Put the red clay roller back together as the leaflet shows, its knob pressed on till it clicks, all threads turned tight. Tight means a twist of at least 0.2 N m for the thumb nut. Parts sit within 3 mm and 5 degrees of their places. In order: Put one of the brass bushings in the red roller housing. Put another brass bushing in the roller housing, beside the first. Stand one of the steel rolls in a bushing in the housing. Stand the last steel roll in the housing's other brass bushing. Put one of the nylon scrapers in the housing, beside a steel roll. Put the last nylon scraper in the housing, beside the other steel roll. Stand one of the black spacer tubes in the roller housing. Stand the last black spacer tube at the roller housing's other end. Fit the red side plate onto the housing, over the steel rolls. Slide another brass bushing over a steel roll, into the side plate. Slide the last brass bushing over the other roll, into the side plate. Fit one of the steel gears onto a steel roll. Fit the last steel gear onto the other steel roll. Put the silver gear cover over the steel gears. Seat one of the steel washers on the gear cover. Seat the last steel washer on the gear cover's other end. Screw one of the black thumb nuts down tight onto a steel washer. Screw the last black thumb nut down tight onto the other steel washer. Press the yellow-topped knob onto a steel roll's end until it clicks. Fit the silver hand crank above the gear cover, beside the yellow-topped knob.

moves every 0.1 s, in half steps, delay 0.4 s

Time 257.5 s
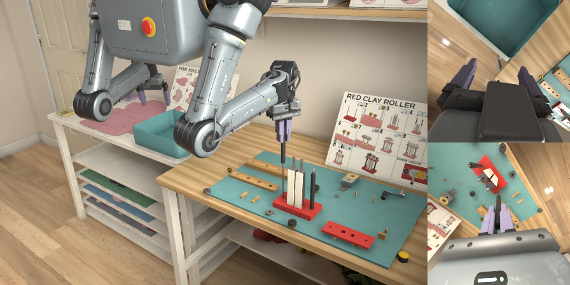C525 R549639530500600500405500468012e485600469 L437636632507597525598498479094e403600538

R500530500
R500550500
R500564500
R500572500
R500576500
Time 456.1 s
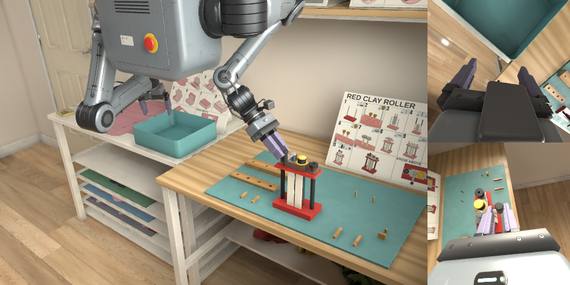C525 R546643514554570453434500425023e555541563 L437646632507597525598498479094e403610539

R491456560e484438503
R495470545
R498482527
hold
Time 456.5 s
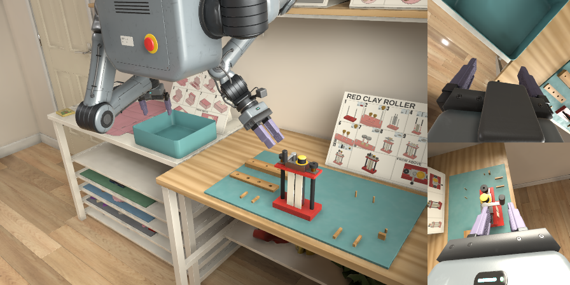C525 R541635522554570453434500425040e551531565 L437646632507597525598498479094e403610539

hold
hold
hold
hold
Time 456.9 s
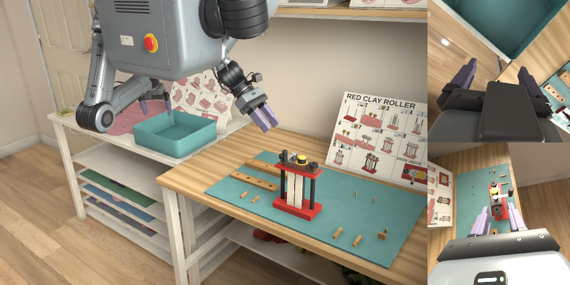C525 R540627532553570453434500425040e548521565 L437646632507597525598498479094e403610539

hold
hold
hold
hold
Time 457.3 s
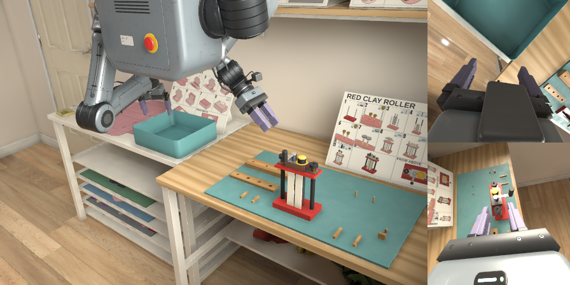C525 R540627532554570453434500425040e548521565 L437646632507597525598498479094e403610539

hold
hold
hold
hold
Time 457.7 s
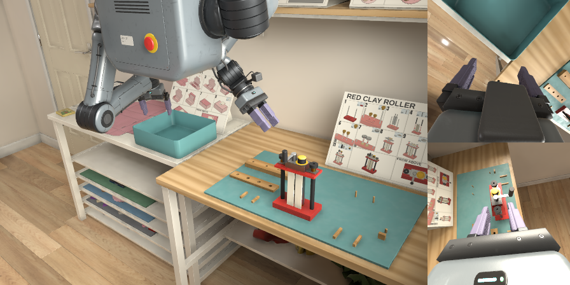C525 R540627532554570453434500425040e548521565 L437646632507597525598498479094e403610539

done
